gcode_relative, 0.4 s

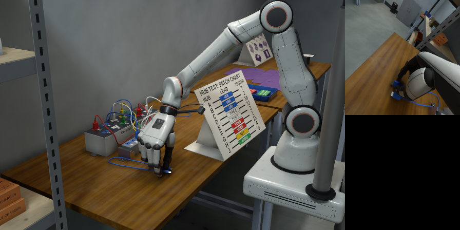R 453 278 903, 0 -4 -100, 4 100 -4, 12, tips 21 43 177, 31 90 178, 1 62 106, -14 58 94, -30 55 84. Base. Camera -199 1270 1560, 49 -80 -36, -85 -52 1

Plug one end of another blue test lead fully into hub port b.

G91 G1 X-0.5 Y-0.1 Z-0.8 A0.0 B0.0 C0.0 S11.5
